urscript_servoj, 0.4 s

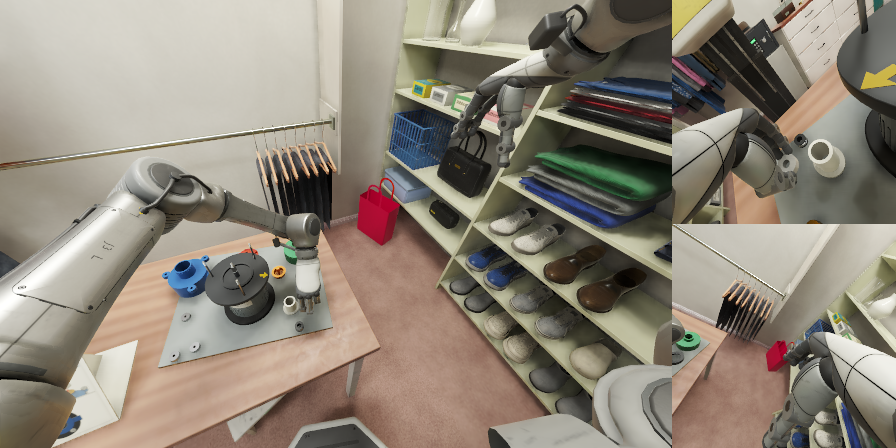R joints 64 84 -17 113 -94 100 -138, 500 -324 527, 0 0 -100, 100 0 0, 104, tips 9 -10 133, 25 112 135, 7 113 135, -11 113 131. L joints 89 22 -124 71 -34 69 37, 488 29 64, -3 0 -100, 100 0 -3, 25, tips 15 -30 134, 26 -71 135, 7 -72 135, -11 -44 67. Torso joints 765. Base. Camera 139 -14 699, 73 -10 -68, -13 -99 0
servoj([1.1146, 1.4710, -0.2970, 1.9656, -1.6337, 1.7454, -2.4064]) # right
rq_move(0) # right
set_thumb([0.009, -0.010, 0.133]) # right
set_index([0.025, 0.112, 0.135]) # right
set_middle([0.007, 0.113, 0.135]) # right
set_ring([-0.011, 0.113, 0.131]) # right
servoj([1.5487, 0.3764, -2.1692, 1.2379, -0.5928, 1.2125, 0.6380]) # left
rq_move(194) # left
set_thumb([0.015, -0.030, 0.134]) # left
set_index([0.026, -0.071, 0.135]) # left
set_middle([0.007, -0.072, 0.135]) # left
set_ring([-0.011, -0.044, 0.067]) # left
set_torso([0.765])
set_base([0.000, 0.000, 0.0000])

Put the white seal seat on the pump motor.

servoj([1.1222, 1.4689, -0.2989, 1.9612, -1.6332, 1.7505, -2.4080]) # right
servoj([1.7194, 0.4883, -2.1384, 1.3976, -0.5491, 1.2763, 0.6805]) # left
rq_move(231) # left
set_thumb([0.016, -0.045, 0.130]) # left
set_index([0.024, -0.062, 0.133]) # left
set_middle([0.007, -0.063, 0.132]) # left
set_ring([-0.011, -0.045, 0.064]) # left
set_torso([0.763])
set_base([0.000, 0.000, -0.0004])
